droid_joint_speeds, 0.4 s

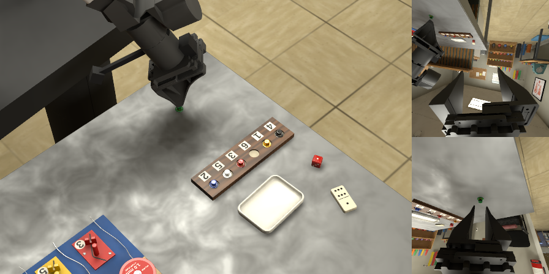R joints 42 20 118 12 91 1, 361 -34 32, 38 32 -87, -65 76 0, 24. L joints 18 -59 161 12 87 12, 295 206 169, 86 -33 -39, 26 94 -22, 75. Camera 956 -634 952, -42 47 -78, 76 65 -1

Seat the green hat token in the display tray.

[0.00, 0.05, 0.06, -0.12, 0.01, 0.00, 0.68, 0.00, 0.00, 0.00, 0.00, 0.00, 0.00, 0.00]
